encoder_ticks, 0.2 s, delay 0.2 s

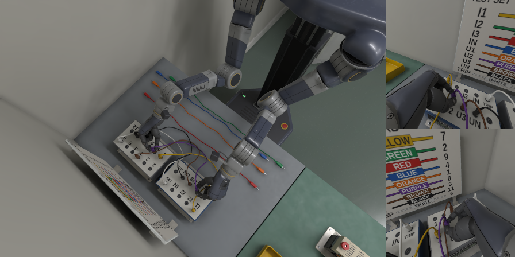R joints -20 45 30 74 -9 -61 41, 714 -149 125, 43 53 -73, 78 -63 0, 1, tips 15 35 124, 17 57 126, 7 45 63, -10 43 55, -22 42 51. L joints -31 48 38 74 -19 -59 45, 711 96 129, 43 -52 -73, -77 -64 0, 0, tips 14 -36 124, 16 -58 126, 7 -45 62, -10 -43 56, -22 -42 51. Torso joints 614. Base. Camera 765 182 1082, -22 -26 -94, -68 73 -5
1824,2565,2390,2888,1951,1356,2514,1,15,35,124,17,57,126,7,45,63,-10,43,55,-22,42,51,1697,2594,2479,2888,1834,1381,2557,0,14,-36,124,16,-58,126,7,-45,62,-10,-43,56,-22,-42,51,614,0,0,2048

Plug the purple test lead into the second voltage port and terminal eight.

1826,2555,2392,2885,1962,1366,2505,1,18,49,120,18,43,120,7,45,63,-10,43,55,-21,42,51,1696,2585,2480,2886,1838,1392,2559,1,16,-50,119,18,-43,120,7,-45,62,-11,-42,56,-21,-41,51,614,0,0,2048
